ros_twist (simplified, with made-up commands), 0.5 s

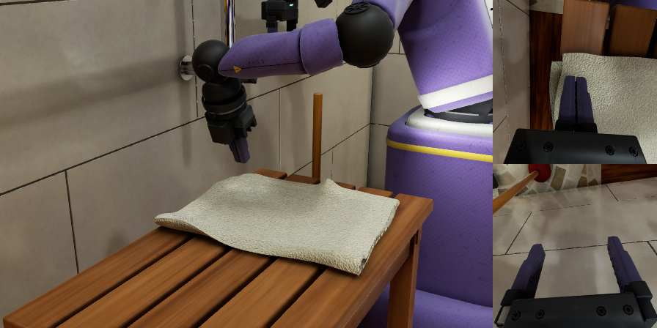R 370 72 644, 0 0 -100, 0 100 0, 68. L 290 367 506, -1 -38 -92, -100 1 1, 0. Camera -207 1156 808, 50 -80 -32, -85 -52 -2

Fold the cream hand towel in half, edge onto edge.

right_twist: {linear: {x: 0.000, y: 0.000, z: 0.000}, angular: {x: 0.00, y: 0.00, z: 0.00}}
right_gripper: {position: 0.068}
left_twist: {linear: {x: 0.001, y: 0.016, z: -0.006}, angular: {x: 0.00, y: -0.01, z: 0.01}}
left_gripper: {position: 0.005}
